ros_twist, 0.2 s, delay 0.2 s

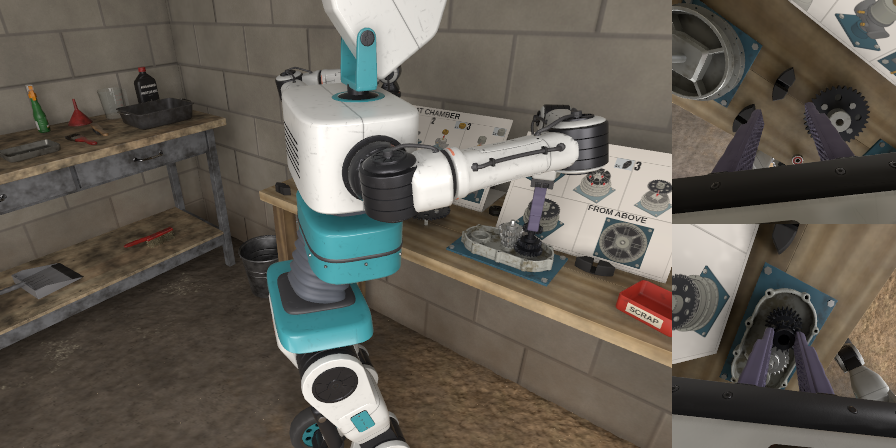R 519 -3 937, 1 1 -100, -63 -78 -1, 29. L 289 420 993, 0 0 -100, 97 -24 0, 58. Base. Camera -177 -826 1460, 20 86 -47, 97 -24 -3

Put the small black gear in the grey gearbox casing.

right_twist: {linear: {x: -0.001, y: -0.002, z: -0.005}, angular: {x: 0.02, y: -0.01, z: 0.33}}
right_gripper: {position: 0.019}
left_twist: {linear: {x: 0.000, y: 0.000, z: 0.000}, angular: {x: 0.00, y: 0.00, z: 0.00}}
left_gripper: {position: 0.058}
cmd_vel: {linear: {x: 0.000, y: 0.000}, angular: {z: 0.00}}
